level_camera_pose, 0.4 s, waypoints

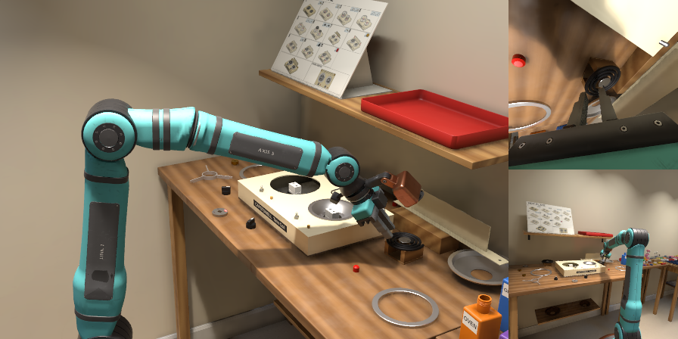R 339 736 1395, 60 80 3, 34 -29 90, 21. Base. Camera 826, 0 38 93, 100 1 0
R585684599560580503534471590021 B500500500

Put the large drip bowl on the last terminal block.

R602688584562578509563444553021
